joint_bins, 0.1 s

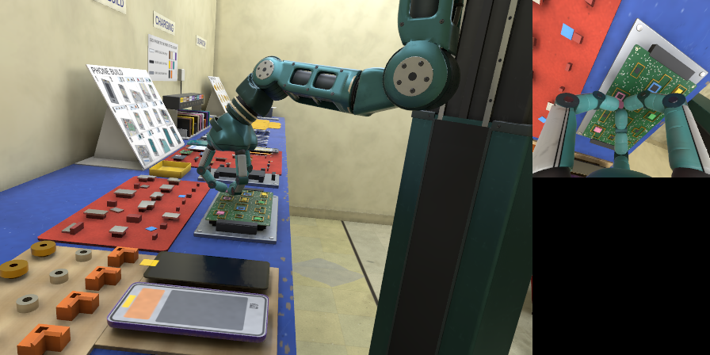R joints 58 -11 105 24 -62 140, 265 -226 37, 0 0 -100, -91 40 0, 10, tips 0 -13 136, 11 7 136, -12 7 136. Torso joints 813. Base. Camera 474 457 262, -38 -89 -25, -93 37 9

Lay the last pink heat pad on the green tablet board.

128 129 124 129 131 126 10 128 128 128 128 128 128 128 128 128 128 128 128 128
